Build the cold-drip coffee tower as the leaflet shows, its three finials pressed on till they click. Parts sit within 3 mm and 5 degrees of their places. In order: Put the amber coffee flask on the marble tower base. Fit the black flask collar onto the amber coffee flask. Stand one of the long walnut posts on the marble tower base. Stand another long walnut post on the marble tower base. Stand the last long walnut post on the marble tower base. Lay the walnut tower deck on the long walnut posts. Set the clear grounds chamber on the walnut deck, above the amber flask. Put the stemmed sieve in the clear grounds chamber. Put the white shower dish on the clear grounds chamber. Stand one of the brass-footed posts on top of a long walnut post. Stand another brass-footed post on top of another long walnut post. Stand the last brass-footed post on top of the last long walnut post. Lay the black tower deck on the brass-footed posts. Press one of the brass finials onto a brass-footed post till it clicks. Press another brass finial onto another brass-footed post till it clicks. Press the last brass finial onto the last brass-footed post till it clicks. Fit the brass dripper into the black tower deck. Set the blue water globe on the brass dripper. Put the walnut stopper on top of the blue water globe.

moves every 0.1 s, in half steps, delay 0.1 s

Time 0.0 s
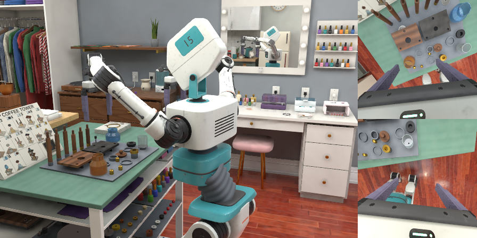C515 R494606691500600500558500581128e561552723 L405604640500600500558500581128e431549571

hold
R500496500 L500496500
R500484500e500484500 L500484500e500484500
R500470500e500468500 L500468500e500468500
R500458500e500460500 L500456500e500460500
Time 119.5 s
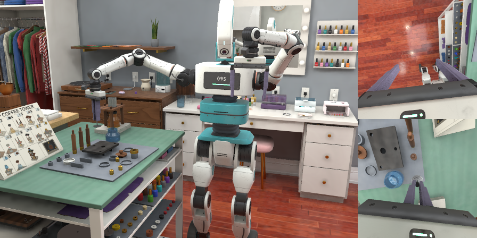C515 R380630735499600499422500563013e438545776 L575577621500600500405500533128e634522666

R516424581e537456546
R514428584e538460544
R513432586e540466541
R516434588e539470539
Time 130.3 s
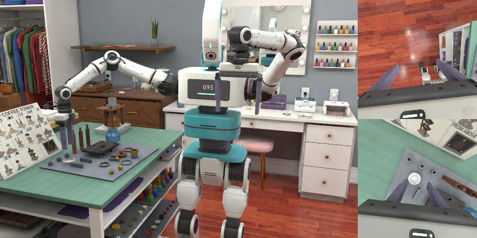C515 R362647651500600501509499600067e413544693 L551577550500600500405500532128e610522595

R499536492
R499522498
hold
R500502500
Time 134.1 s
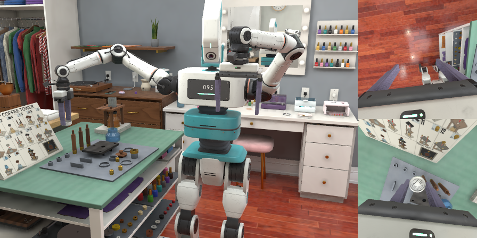C515 R354622675500600499512501599055e419535708 L551577550500600500405500532128e610522595

R487464604e517496536
R494468604e516496535
R498470604502498499500e516496535
R503472605e516498535
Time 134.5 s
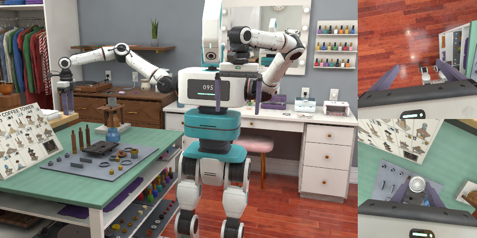C515 R351613701500600499512501599055e423534717 L551577550500600500405500532128e610522595

R507474606e518502534
R511476606e518502534
R516478607e520502533
R522482607e520504533
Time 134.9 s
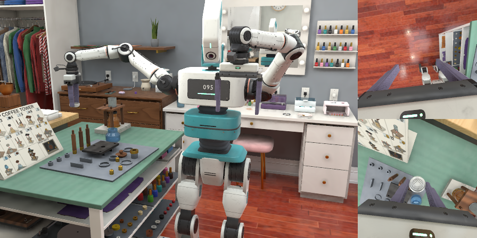C515 R352607725500600499511501599055e427535726 L551577550500600500405500532128e610522595

R526484605e520506533
R529484602e522506533
R535486602e521508531
R539486601e523508530
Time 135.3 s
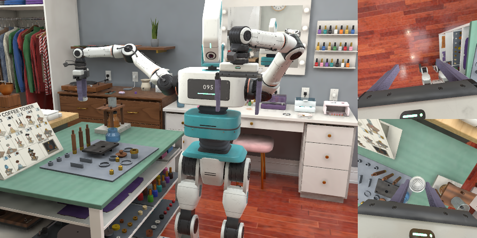C515 R358604748500600499511501599055e432536734 L551577550500600500405500532128e610522595

R545488599
R549490597
R552492594
R557496590
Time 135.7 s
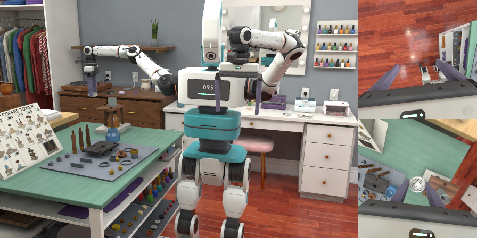C515 R368601770500600499511501599055e437539741 L551577550500600500405500532128e610522595

R561498589502498499500
R562502587e526510525
R561506578e522510522
R554510564
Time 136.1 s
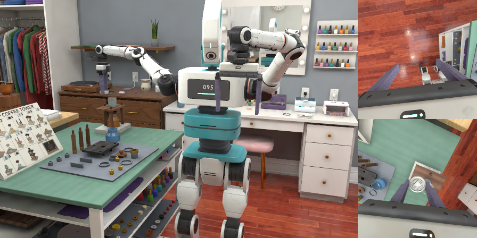C515 R382601790500600499510501599055e443542748 L552577550500600500405500532128e610522595

R544516548
R527518529
R510516511
R503510501
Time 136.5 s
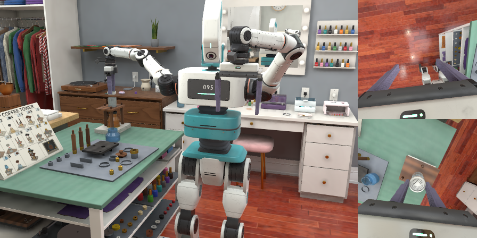C515 R390605799500600499510501599055e449544753 L552577550500600500405500532128e610522595

hold
hold
hold
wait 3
R498512501
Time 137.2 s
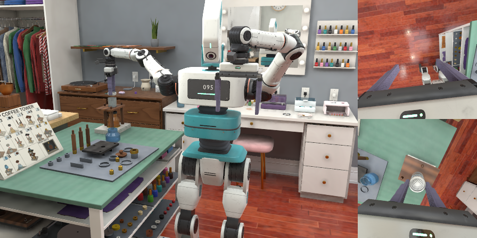C515 R390606799500600500510500599055e449544753 L551577550500600500405500532128e610522595

R498522501
R498524501
R500518500
R500512500
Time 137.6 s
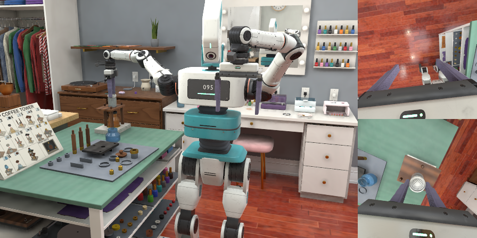C515 R390610799500600500510500599055e449546754 L551577550500600500405500532128e610522595

R500508500
hold
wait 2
R500500500500500500511
hold
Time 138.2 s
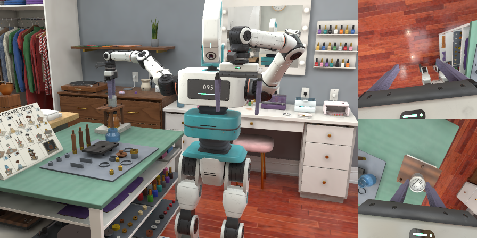C515 R390611799500600500510500599055e450546755 L551577550500600500405500532128e610522595

hold
hold
hold
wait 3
R500484500
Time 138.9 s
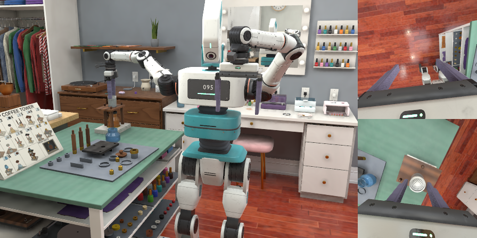C515 R389611799500600500510500599066e450546755 L552577550500600500405500532128e610522595

R499470498
R495462491500502500500
R489462481500504500500
R472472457501508502500e499468484
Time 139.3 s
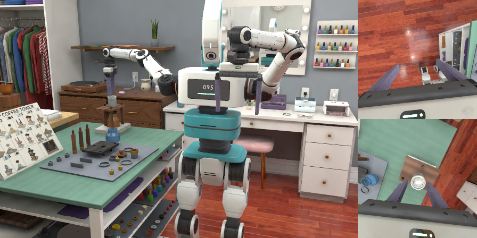C515 R389606798500600500511500599066e449545753 L552577550500600500405500532128e610522595

R460486433501512504500e504460482
R455498418499514504500e508462480
R455506412499516504500
R458512411499516504500
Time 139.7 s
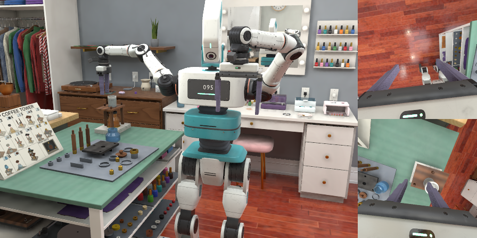C515 R380602782498600501521500598066e449537749 L552577550500600500405500532128e610522595

R463516407500516506500
R467518406500516506500e500468475
R472520406499516504500
R474522405499516504500
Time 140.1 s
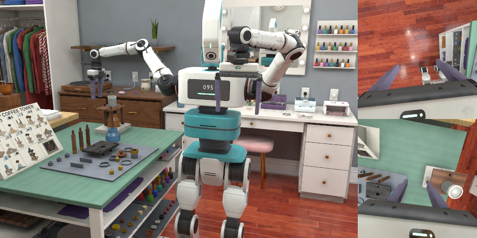C515 R372606762494600502533500594066e449530744 L552577550500600500405500532128e610522595

R478524406502516506500
R486528405501516504500
R490530404499516504500e490490482
R493534405499516504500
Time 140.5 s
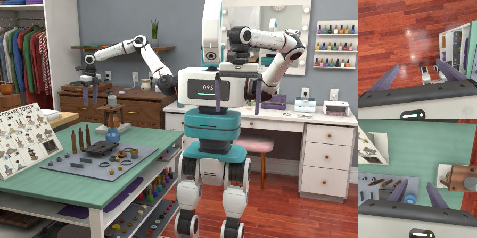C515 R369612740492600505545499590066e447525738 L552577550500600500405500532128e610522595

R496536408501516504500
R500540413501516504500
R504542420501514504500
R507542440501510504500
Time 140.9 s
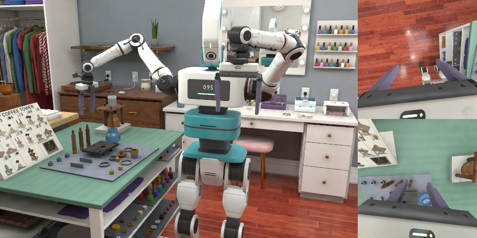C515 R368621720489599508555499583066e443522731 L551577550500600500405500532128e610522595

R505540460499508503500
R503530478
R501520491
R499510498500500500500
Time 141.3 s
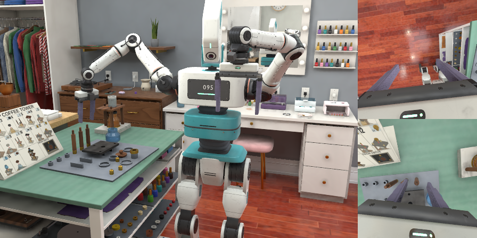C515 R369628712488599509559500580066e438522725 L551577550500600500405500532128e610522595

hold
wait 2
R501500502500500500474
hold
hold
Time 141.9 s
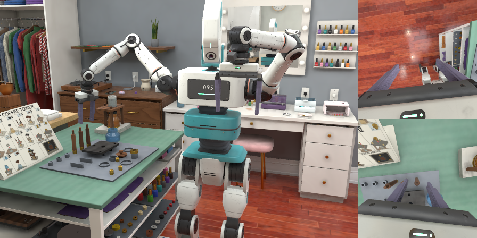C515 R369629712488599509559500580066e438522725 L552577550500600500405500532128e610522595

hold
hold
hold
hold
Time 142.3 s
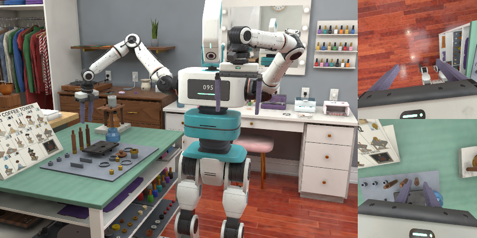C515 R369629712488599509559500580040e438522725 L552577550500600500405500532128e610522595

hold
R501516497
R503536497
R504554499e477514489
R502564499
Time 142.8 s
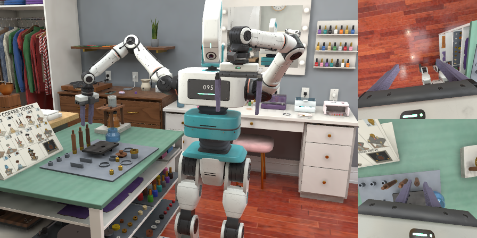C515 R370635712488599509559500580040e436524725 L552577550500600500405500532128e610522595

R500560500
R500550500
R500536500
R500524500
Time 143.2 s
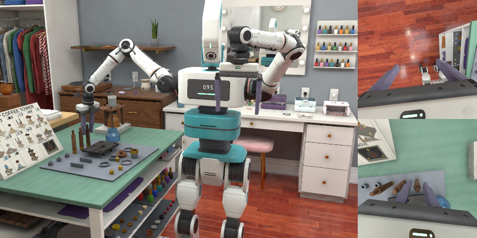C515 R370647712489599509559500580040e430528723 L551577550500600500405500532128e610522595

R500510500
R500502500
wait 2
R500500500500500500473
hold
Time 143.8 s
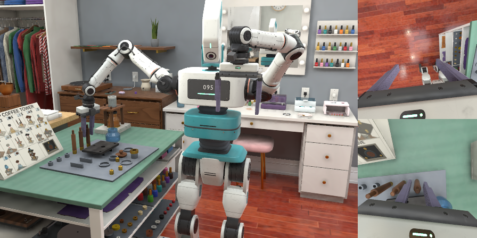C515 R370649712488599509559500580040e429530723 L552577550500600500405500532128e610522595

hold
hold
hold
hold
hold
R500500500500500500490
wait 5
R500486500
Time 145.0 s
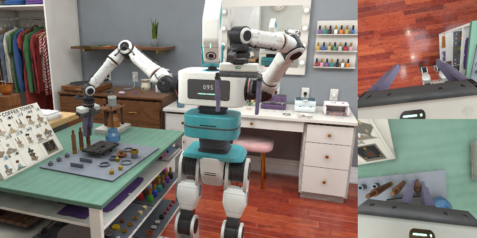C515 R370649712488599509559500580021e429530723 L551577550500600500405500532128e610522595

R500470500
R501456504500502500500
R501448510500506500500
R501444527500518500500
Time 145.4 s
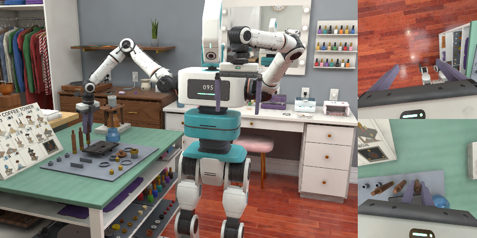C515 R370643712488599509560500580021e432527724 L551577550500600500405500532128e610522595

R501444544500530500500
R503448552500534500500
R504452554500536500500
R506456553500536500500
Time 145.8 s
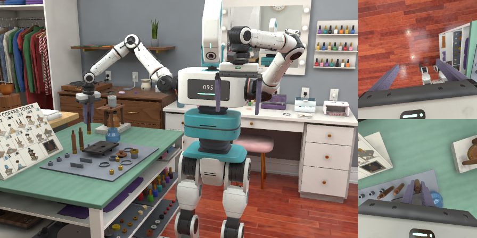C515 R370631721490599511574500567021e438522726 L551577550500600500405500532128e610522595

R506458555500536500500e520494516
R509462556500536500500e521500523
R511464557502536499500e519502523
R513464555502536499500e517500518
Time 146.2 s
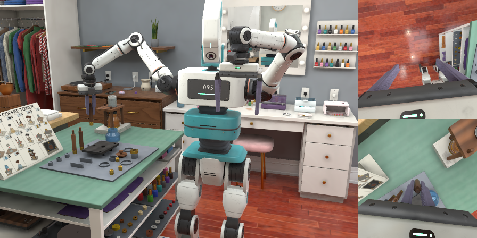C515 R371623731493599513588500547021e443521729 L551577550500600500405500532128e610522595

R512466553500536500500e513496508
R514466552500536500500e511494502
R517468555500534500500e509494501
R516470554500534500500
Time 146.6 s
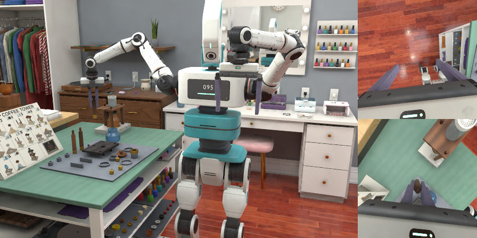C515 R374614745497599514599500517021e446520732 L551577550500600500405500532128e610522595

R518470553502536499500e510502511
R521472554502536499500e514508521
R523474553500536500500
R525474553500536500500
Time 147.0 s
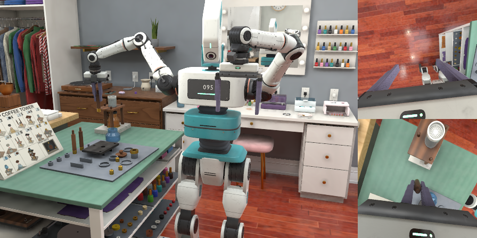C515 R378607757501599515599500489021e449521735 L551577550500600500405500532128e610522595

R524474551500536500500
R526478550500534500500
R528482550502534499500
R530484549502534499500
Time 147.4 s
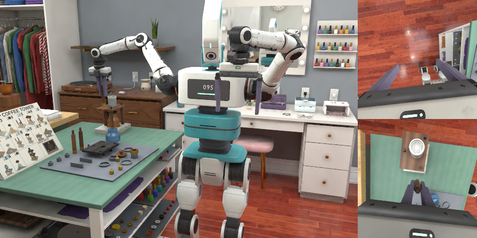C515 R383603768505599513594500465021e450521737 L552577550500600500405500532128e610522595

R528488545500532500500
R524498538500528500500
R519506530502522499500
R512512517502512499500
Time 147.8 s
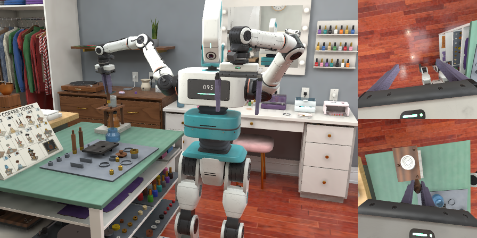C515 R390600779508599511581500441021e451523739 L552577550500600500405500532128e610522595

R505516507500506500500
hold
hold
R500500500
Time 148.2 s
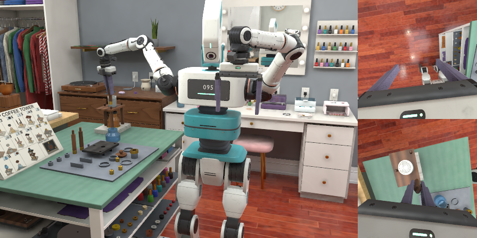C515 R391602781509599511576500435021e451524740 L551577550500600500405500532128e610522595

hold
hold
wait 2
R502508499
R502516499
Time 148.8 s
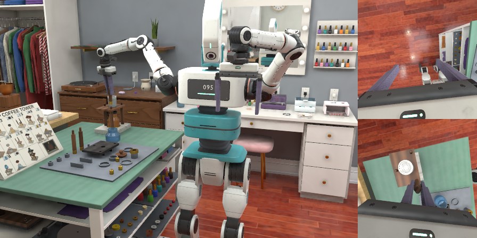C515 R391603781509599511577500436021e451524740 L551577550500600500405500532128e610522595

R502516499e495500498
R500512500
R500512500
R499512498
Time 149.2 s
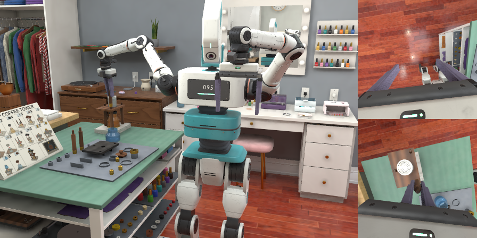C515 R392606781509599511577500436021e451524740 L551577550500600500405500532128e610522595

R500516500
R500516500
R500514500
R500510500
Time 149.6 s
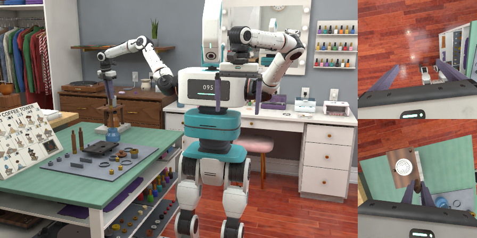C515 R392609781509599511577500436021e451525741 L551577550500600500405500532128e610522595

R500506500
hold
hold
R500502500500500500511
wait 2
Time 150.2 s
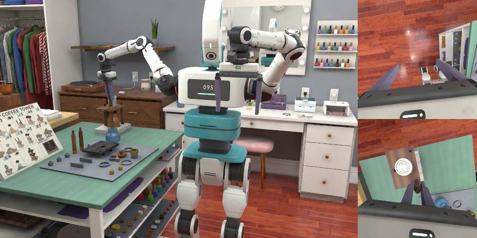C515 R392610781509599511577500436021e451525741 L552577550500600500405500532128e610522595

hold
hold
hold
R500482500500500500508
R500462500
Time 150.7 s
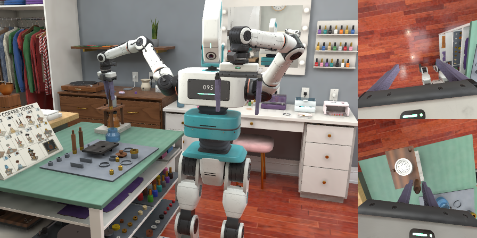C515 R392611781509599511577500436032e451525741 L552577550500600500405500532128e610522595

R500438500
R500422500e500482481
R500422500e494480477
R495434493500498500500
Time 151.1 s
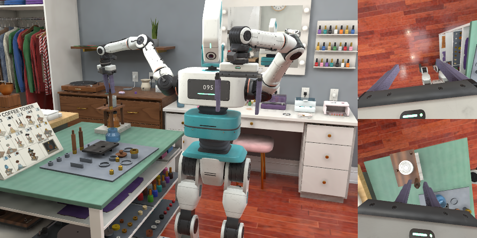C515 R392598781509599511577500436040e451522738 L552577550500600500405500532128e610522595

R481460475501490497500e495498491
R465484453501480497500e493504498
R451506432503474497500e487504494
R447520419503470497500e483502489
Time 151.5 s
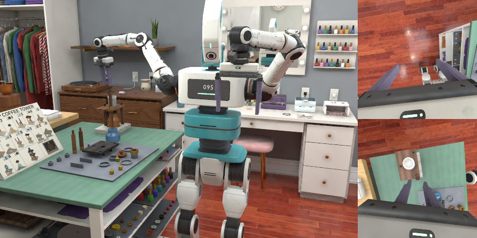C515 R388588776509599513582500442040e450521736 L552577550500600500405500532128e610522595

R448528410504466499500e482504489
R451530409504466499500
R458534409504468499500
R462540407504468499500e477502483
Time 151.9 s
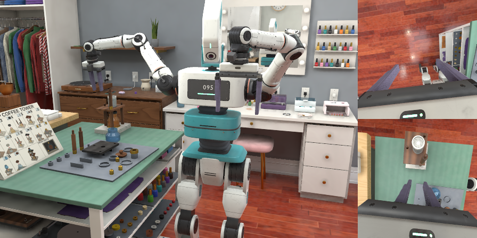C515 R376593756507598518593500464040e446521733 L552577550500600500405500532128e610522595

R465540406504468499500e478510491
R468542407504468501500
R472544408504468501500
R480546405502468499500
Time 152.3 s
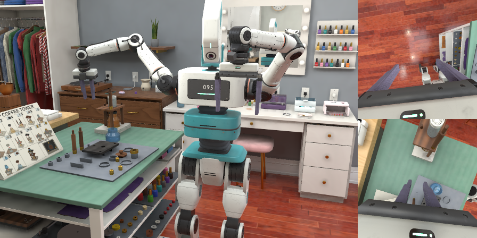C515 R369602736503597524599500488040e440522728 L551577550500600500405500532128e610522595

R484550406503468501500
R487552407503468501500
R490554410503470501500
R493556420503474501500
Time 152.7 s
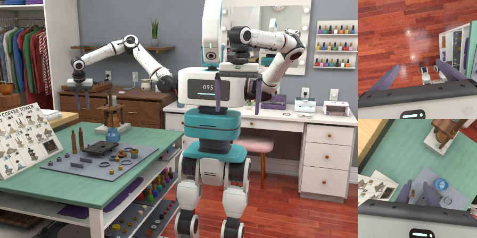C515 R365612717497596527599500510040e434524722 L552577550500600500405500532128e610522595

R497554436503480501500e473512471
R499548454501484502500e479510476
R502536474500490500500
R501522491
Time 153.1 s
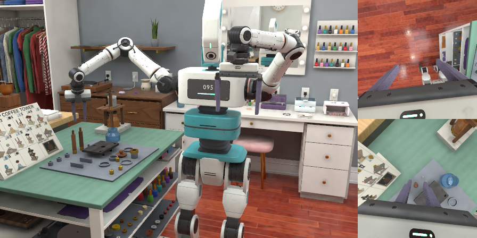C515 R364625700491595528596500529040e428527716 L551577550500600500405500532128e610522595

R499510498
hold
R500500500
hold
hold
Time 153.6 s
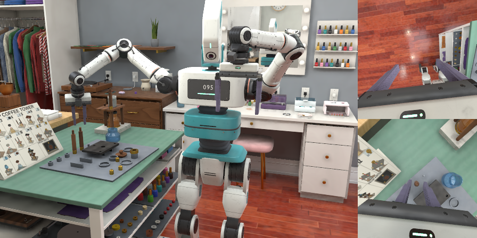C515 R364629699491596528595500531040e426529716 L552577550500600500405500532128e610522595

R500518500
R500538500
R500554500
R501564502
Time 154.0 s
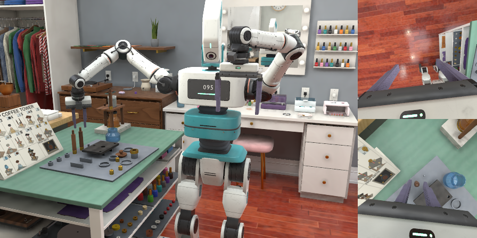C515 R364634699491596528595500531040e425530715 L552577550500600500405500532128e610522595

R501560502
R500550500
R499536498
R502524499
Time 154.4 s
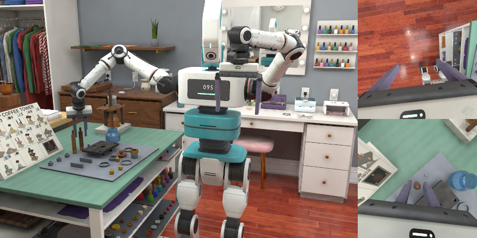C515 R365647699491596528595499531040e420536714 L551577550500600500405500532128e610522595

R500510500
R500504500
hold
hold
R500500500500500500473
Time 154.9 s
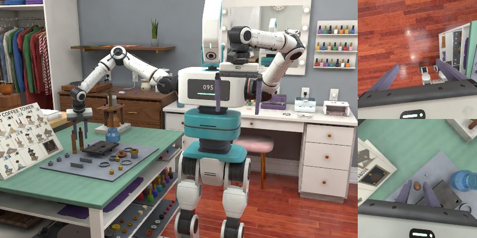C515 R365649699491596528595500531040e419538714 L552577550500600500405500532128e610522595

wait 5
R500500500500500500491
hold
hold
R500486500
